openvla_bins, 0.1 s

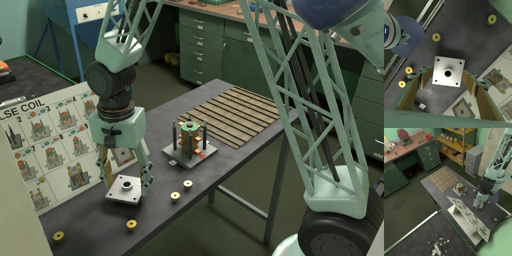R -186 161 925, 0 84 55, -98 -13 18, 95. Base. Camera 693, 0 -83 -55

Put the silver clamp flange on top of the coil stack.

137 113 131 129 132 133 122 128 128 128
